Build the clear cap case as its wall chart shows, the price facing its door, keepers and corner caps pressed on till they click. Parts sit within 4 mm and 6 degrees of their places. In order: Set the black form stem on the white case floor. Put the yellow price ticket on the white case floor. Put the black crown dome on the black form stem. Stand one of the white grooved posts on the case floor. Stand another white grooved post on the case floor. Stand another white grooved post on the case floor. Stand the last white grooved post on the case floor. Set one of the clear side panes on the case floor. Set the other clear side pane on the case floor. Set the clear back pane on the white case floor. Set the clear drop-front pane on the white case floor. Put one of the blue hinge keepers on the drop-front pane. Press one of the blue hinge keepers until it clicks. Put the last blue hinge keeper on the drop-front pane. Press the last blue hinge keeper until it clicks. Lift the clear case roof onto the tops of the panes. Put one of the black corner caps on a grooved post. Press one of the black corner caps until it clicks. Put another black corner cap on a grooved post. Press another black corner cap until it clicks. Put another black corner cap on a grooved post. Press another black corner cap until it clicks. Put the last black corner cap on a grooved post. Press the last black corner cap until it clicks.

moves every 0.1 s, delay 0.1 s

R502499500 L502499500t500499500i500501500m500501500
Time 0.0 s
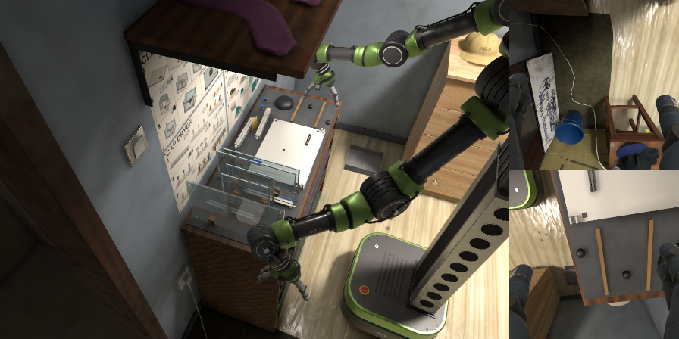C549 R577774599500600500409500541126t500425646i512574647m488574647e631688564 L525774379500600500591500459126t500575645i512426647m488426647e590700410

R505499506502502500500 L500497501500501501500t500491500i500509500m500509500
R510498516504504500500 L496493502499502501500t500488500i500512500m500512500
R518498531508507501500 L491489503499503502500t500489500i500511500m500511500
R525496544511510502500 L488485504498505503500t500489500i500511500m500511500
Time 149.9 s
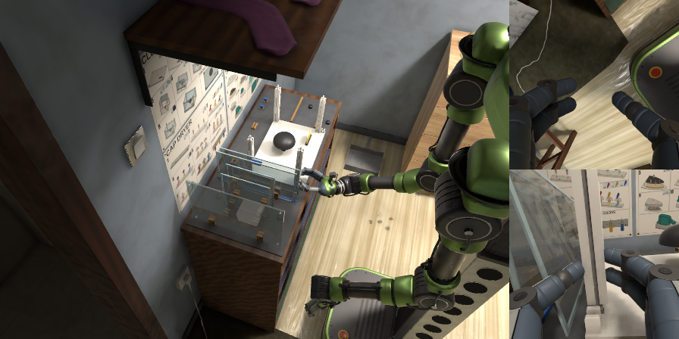C549 R550801508407482531532500595016t500483644i512516647m488517646e660752472 L562857393478597496589522540036t500527646i512474646m488474646e628751369

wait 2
R501499500
hold
R501500500
R501501500500501501500t500520491i500478490m500479490
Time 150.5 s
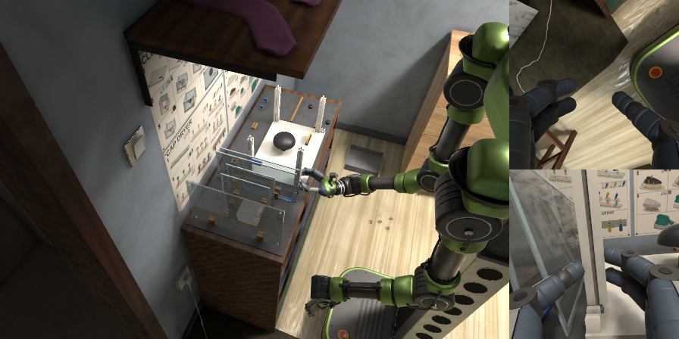C549 R550801508407481532532500595016t500483644i512516647m488517646e660752472 L562857393478597496589522540036t500527646i512474646m488474646e628751369

R500503501
R500504500
R500506500
R501506500
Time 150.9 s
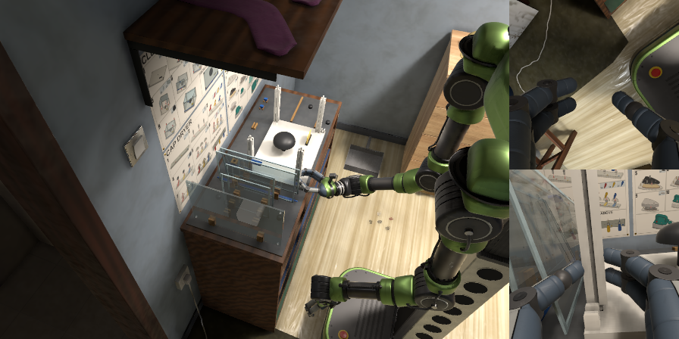C549 R550802508407481533533501594016t500483644i512516646m488516646e658752473 L562857393478597496589522540036t500527646i512474646m488474646e628751369

R501506500
R501506500
R500505500
hold
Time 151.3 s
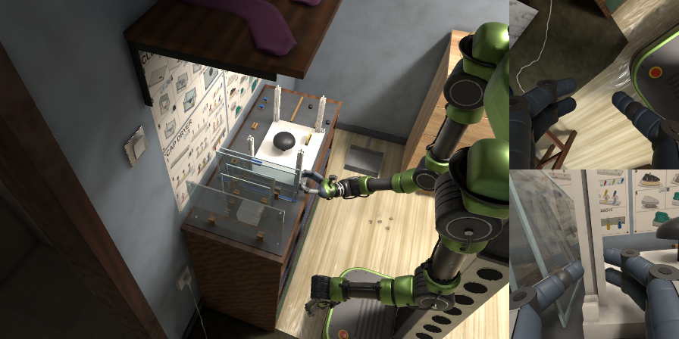C549 R550804509407481532533501594016t500483644i512516646m488516646e657753474 L562857393478597496589522540036t500527646i512474646m488474646e628751369

hold
R501500499
hold
hold
hold
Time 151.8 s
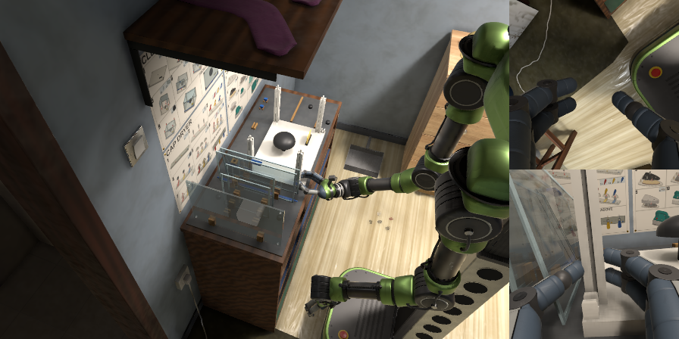C549 R550805509407481532533501594016t500483644i512516646m488516646e656753474 L562857393478597496589522540036t500527646i512474646m488474646e628751369

hold
Rt500511497i500489496m500490496
Rt500499500i500499500m500499500
Rt500499500i500501500m500501500
Rt500498500i500503500m500503500
Rt500497500i500504500m500504500
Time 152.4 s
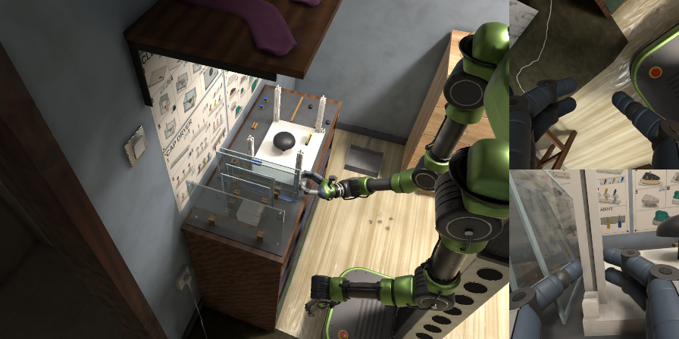C549 R550805508407481532533501594020t500481645i512517647m488518646e656753474 L562857393478597496589522540036t500527646i512474646m488474646e628751369

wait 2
Ri500503500m500502500
Rt500499500
Rt500498500
R504500499m500501500
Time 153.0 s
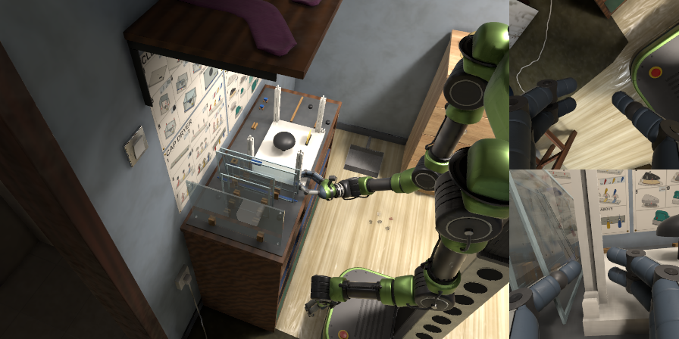C549 R550805508407481532533501594027t500477645i512522647m488522646e656753474 L562857393478597496589522540036t500527646i512474646m488474646e628751369

R511501496
R520503493
R527505490
R530506489
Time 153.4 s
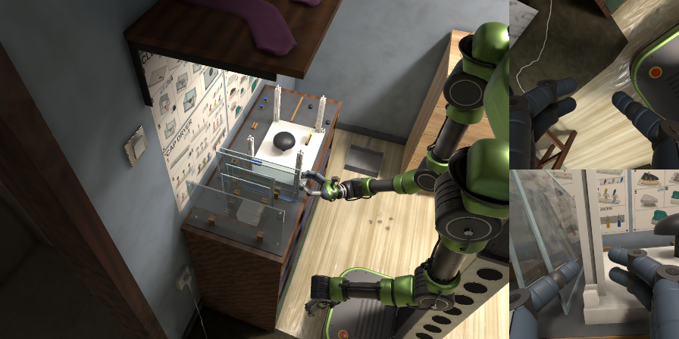C549 R554806507407481532533501594030t500476645i512523647m488523646e658752473 L562857393478597496589522540036t500527646i512474646m488474646e628751369

R527505490
R520504492
R511502496
hold
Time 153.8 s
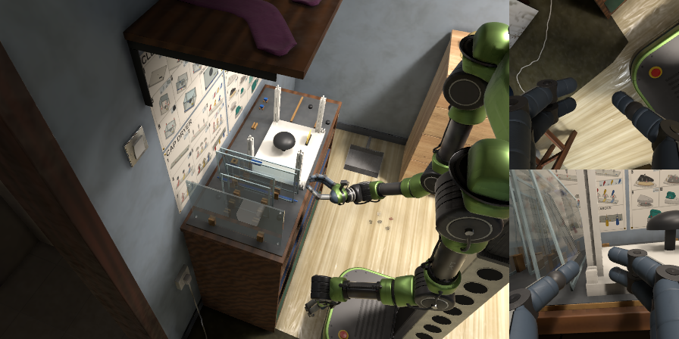C549 R562807504407481532533501594030t500476645i512523647m488523646e662752469 L562857393478597496589522540036t500527646i512474646m488474646e628751369

hold
R501499500
hold
hold
L494489503501498500500t500495500i500503500m500504500
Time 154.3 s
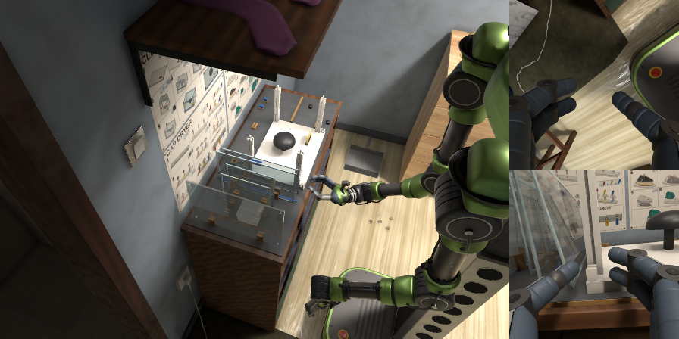C549 R563808504407481532533501594030t500476645i512523647m488523646e663752468 L562857393478597496589522540036t500527646i512474646m488474646e628751369

L487477507503496501500i500510500m500510500
L477460512505492501500t500495500m500505500
L471447516506490501500t500495500i500504500m500505500
L466438519507489501500t500495500i500503500m500503500
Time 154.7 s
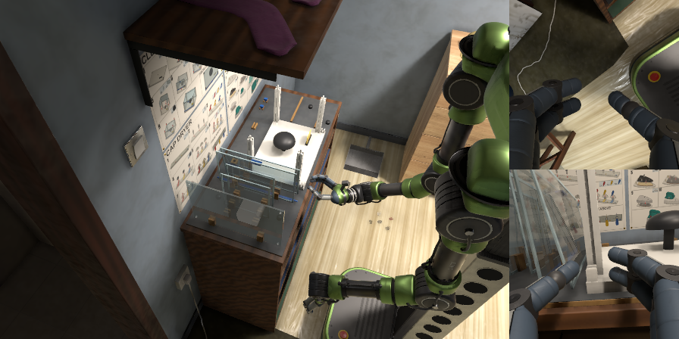C549 R563808504407481532533501594030t500476645i512523647m488523646e663752468 L558851395478597498587521544025t500523646i512481646m488481647e628751369

L465433520508489501500t500497499m500502500
L464431520508488501500t500491497i500508498m500508498
L463431520508488502500t500496499i500502499m500502499
L463431520508488502500t500491497i500506498m500507498
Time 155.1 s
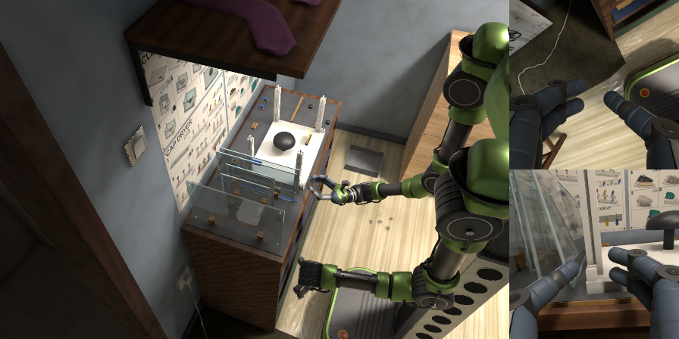C549 R563807504407481532533501594030t500476645i512523647m488523646e663752468 L546829402476597503580518557016t500518645i512484646m488483646e627752370

L463430519509489502500t500503502i500497501m500498501
L464430519509489502500
L465430519510489502500t500505502
L466430519510489502500
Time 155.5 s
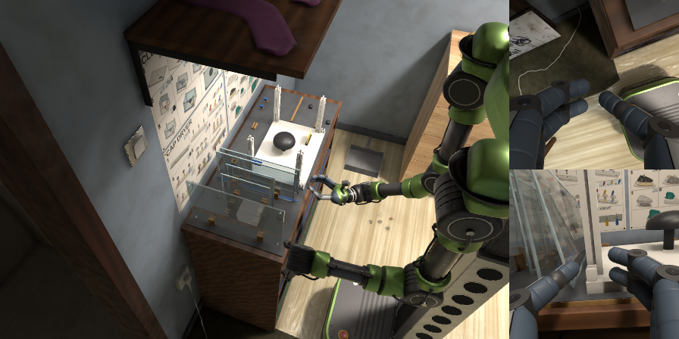C549 R563808504407481532533501594030t500476645i512523647m488523646e663752468 L534806408473596509571514569012t500515645i512486646m488486646e620752372

L466429519510489502500
L467429520509489502500
L468430523508490502500
L469432528507490502500
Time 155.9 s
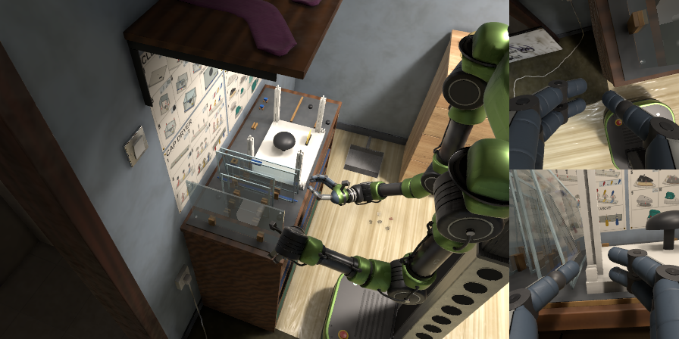C549 R563808504407481532533501594030t500476645i512523647m488523646e663752468 L522782415469594515561507579015t500517645i512484646m488484646e609753374

L471434534506491501500
L474438542505492500500
L477445551503492500500
L481457562502493499500
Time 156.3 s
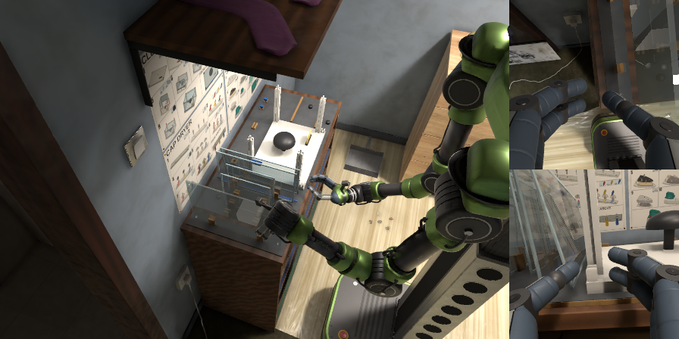C549 R563808504407481532533501594030t500476645i512523647m488523646e663752468 L511760426466592518552502585015t500517645i512484646m488484646e593750379

L484471570501493499500
L487487576500493498500
L488502577500493498500
L489517573500493498500
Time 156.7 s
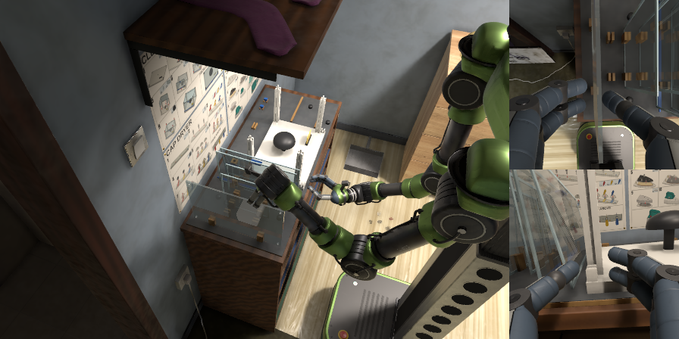C549 R563808504407481533533501594030t500476645i512523647m488523646e663752468 L504749448467593516545501589015t500517645i512484646m488484646e579745391

L490526566500493498500
L492528552500495499500
L494523537500496500500
L497515520
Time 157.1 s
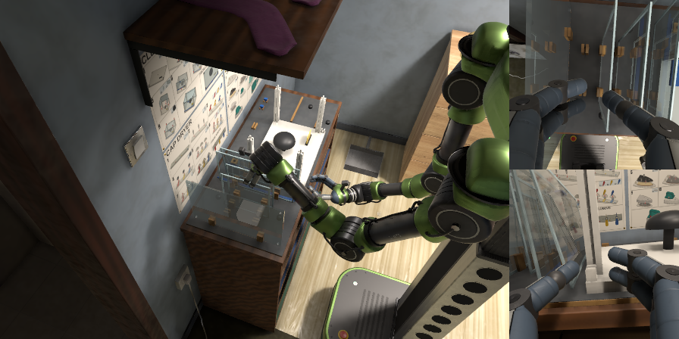C549 R563808504407481533533501594030t500476645i512523647m488523646e663752468 L500755471469594513537500593015t500517645i512484646m488484646e575740402

L499508508
hold
hold
hold
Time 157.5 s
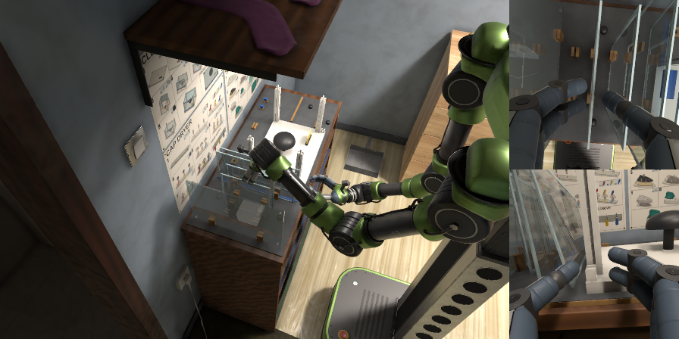C549 R563808504407481532533501594030t500476645i512523647m488523646e663752468 L499759476468594512536500593015t500517645i512484646m488484646e574739404

hold
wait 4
L498509500
L494519501
L492526502
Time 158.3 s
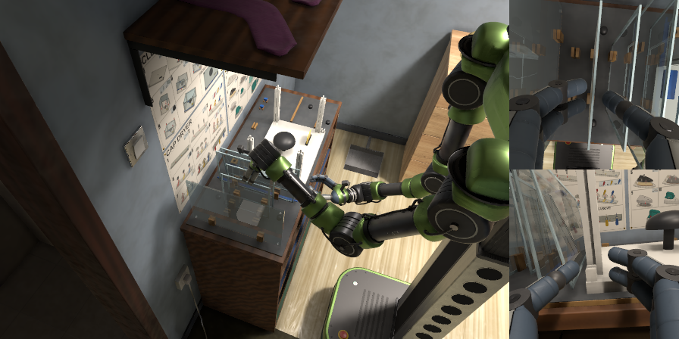C549 R563808504407481532533501594030t500476645i512523647m488523646e663752468 L499761476468594512536500593015t500517645i512484646m488484646e574739403

L491526503
L492523503
L493520502
L496513501
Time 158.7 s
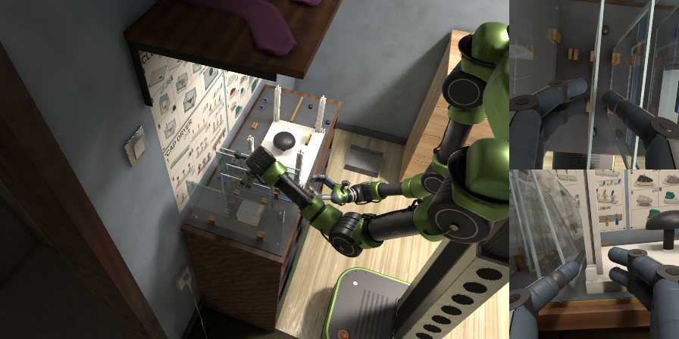C549 R563808504407481532533501594030t500476645i512523647m488523646e663752468 L496770478468594512536500593015t500517645i512484646m488484646e574738404

hold
hold
hold
Lt500496500i500503500m500504500
Lt500495500i500504500
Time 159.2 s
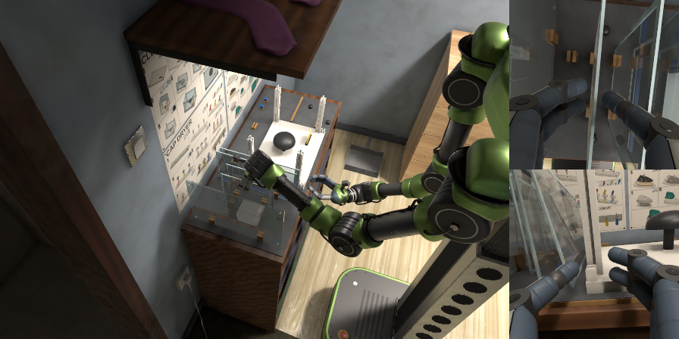C549 R563808504407481532533501594030t500476645i512523647m488523646e663752468 L495772478468594512536500593015t500517645i512484646m488485646e574738404

Lm500505500
Lt500495500i500504500m500505500
Lt500495500i500504500m500505500
Lt500495500i500504500m500505500
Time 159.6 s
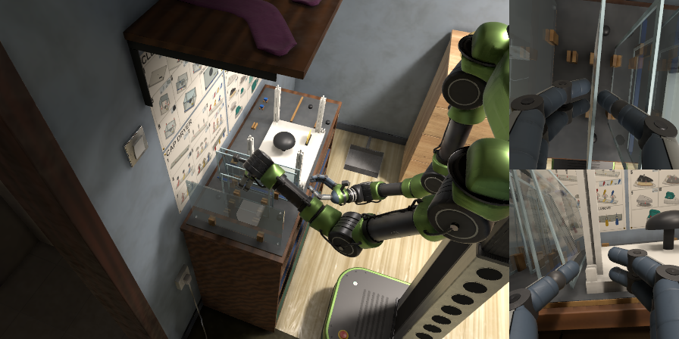C549 R563808504407481532533501594030t500476645i512523647m488523646e663752468 L495772478468594512536500593005t500511645i512488646m488490647e574738404

Lt500495500i500504500m500505500
Lt500501500i500504500m500500499
Lt500499499i500500501m500502499
L501500499t500490495i500506497m500508496
Lt500480490i500512494m500515494
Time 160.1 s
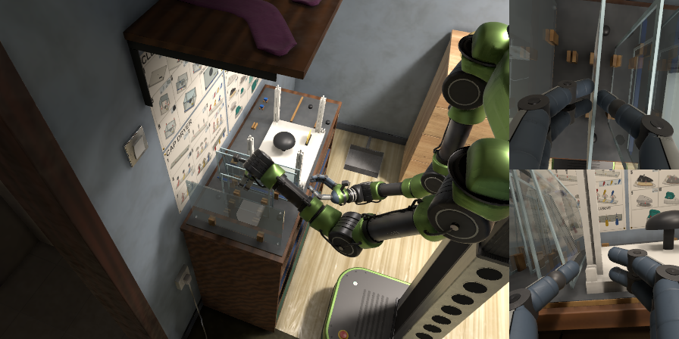C549 R563808504407481532533501594030t500476645i512523647m488523646e663752468 L495772478468594512536500593001t500510646i512492647m488492647e574738404

Lt500475485i500518490m500520490
hold
Lt500477487m500520490
Lt500478487
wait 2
R502490509494497500500 L501488499
R503479520487494499500 L501475499
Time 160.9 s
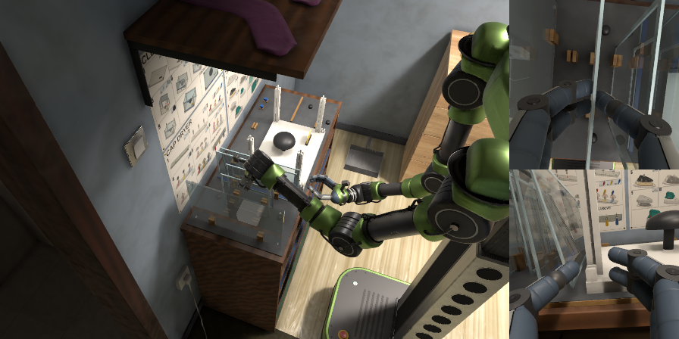C549 R563808504407481532533501594030t500476645i512523647m488523646e663752468 L495772478468594512536500593000t500507644i512492646m488493646e574738403

R503466534478490495500 L500458500
R502458543472487491500 L500447500
R499452549469486485500 L501439499
R495449551468487481500 L501436499
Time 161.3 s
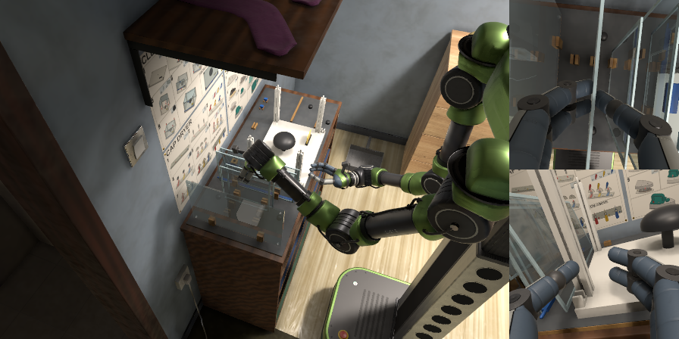C549 R563795518403498522521527594030t500476645i512523647m488523646e662751464 L495756478468594512536500593000t500506644i512492646m488493646e570736406

R491447550468489477500 L501435499
R489445547468491476500 L501435500
R489444544468492474500 L503435501
R490443542468493474500 L507436505
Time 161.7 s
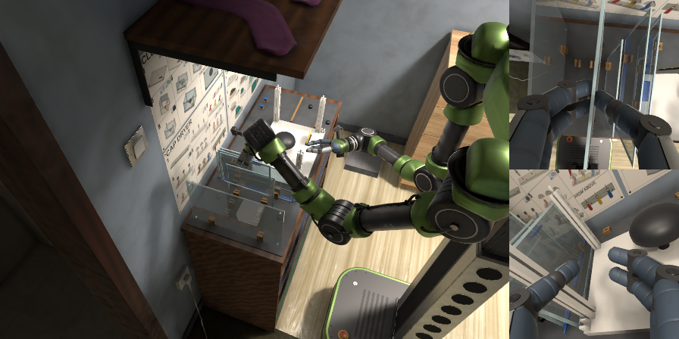C549 R559780532404527507520551584030t500476645i512523647m488523646e658752468 L495738478468594512536500593000t500506644i512492646m488493646e566731409

R491443541469494473500 L518440518500500501500
R492442541469494472500 L529446532500501502500
R492442540470495472500 L540456546501501503500t500479488i500518490
R492441539470496471500 L546466554502500503500
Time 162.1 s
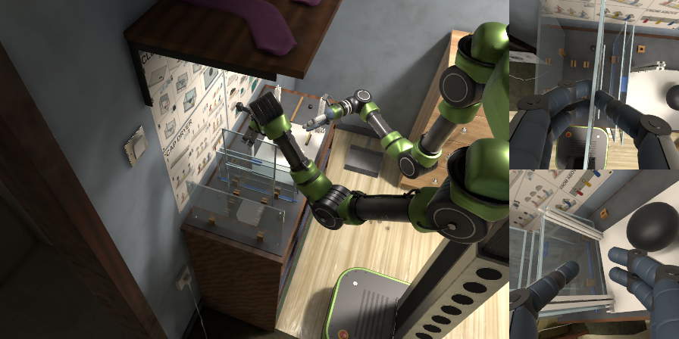C549 R556762546418555485534569564030t500476645i512523647m488523646e648752485 L500718485466593513536501593000t500506644i512492646m488493646e562724417

R492441537471496471500 L550473558502500503500
R492441535471497470500 L550477558502500503500
R493442533471498470500 L548482554502500503500
R493444531473499471500 L544489548502499503500
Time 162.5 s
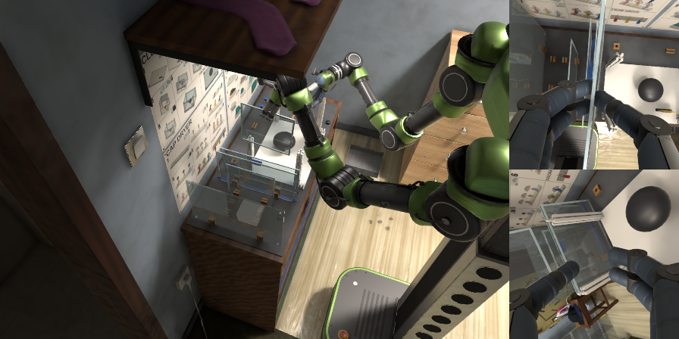C549 R553743559441570461556571542030t500476645i512523647m488523646e635744511 L516709505463592514536500593000t500506644i512492646m488493646e568718430

R495451526477500475500 L532502533
R496460519483501480500 L520512519501500502500
R498474510490501488500 L509513506501500501500
hold
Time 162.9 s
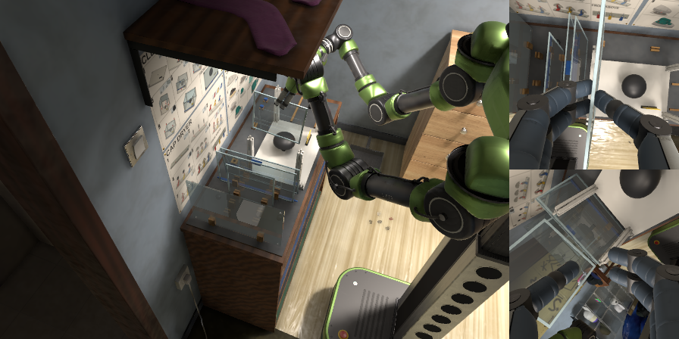C549 R552727568462572441576560524030t500476645i512523647m488523646e624728533 L526711517461591515536500593000t500506644i512492646m488493646e575717436

L501501498
R501498498500500500500
hold
hold
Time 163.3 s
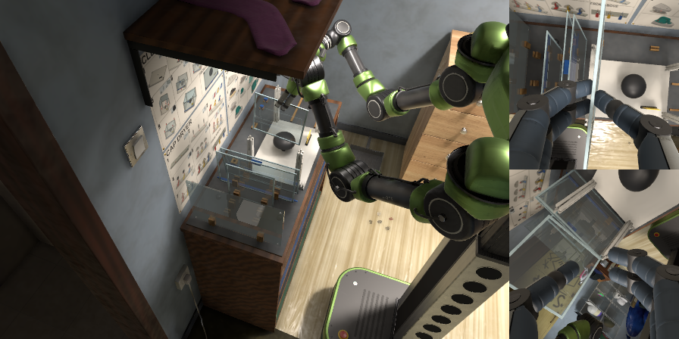C549 R551726568463571440577559523030t500476645i512523647m488523646e623727533 L526711517461591515535500594000t500506644i512492646m488493646e576718436

R501499499500500500500
hold
L499500496
L498500495500499500500
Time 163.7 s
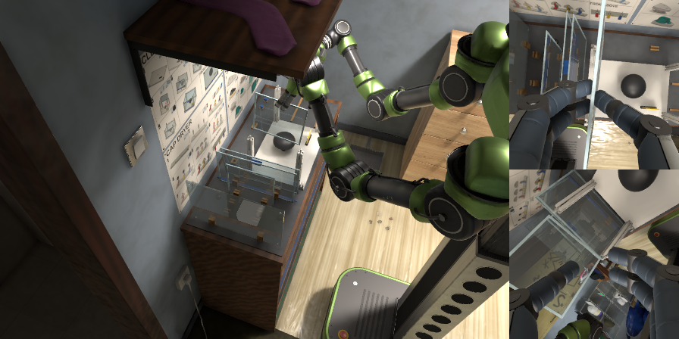C549 R552726568463571440577559523030t500476645i512523647m488523646e623727534 L526712517461591515535500593000t500506644i512492646m488493646e576718436

R501499498 L498501493
L498501493
L498501493500499500500
L498501493500499499500
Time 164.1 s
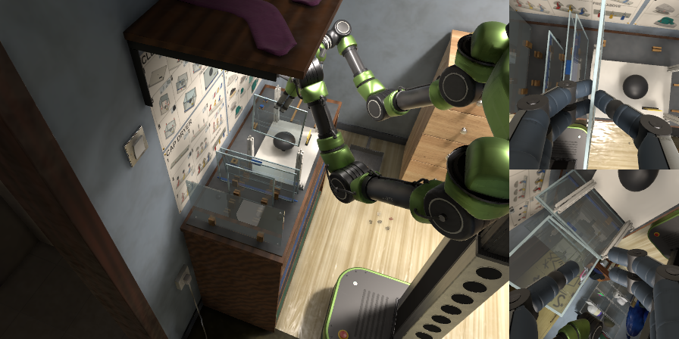C549 R552726568463571440577559523030t500476645i512523647m488523646e623727534 L525712516461591515535500594000t500506644i512492646m488493646e575718435

L498502494
L499503495500499500500
L500505497
L501505498
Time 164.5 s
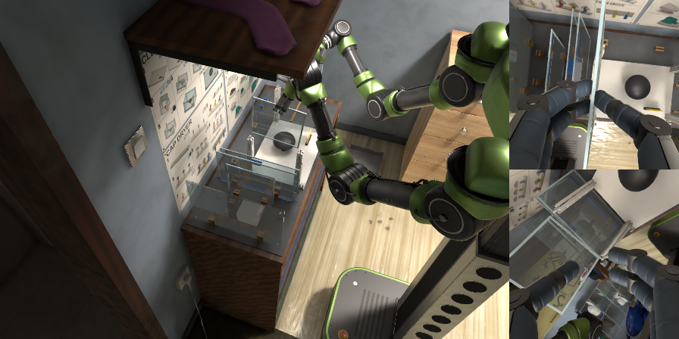C549 R552726568463571440577559523030t500476645i512523647m488523646e623727534 L525714514461591514533500594000t500506644i512492646m488493646e575719434

L501506498
L501506498t500479489i500519490
L501506498
L501505498
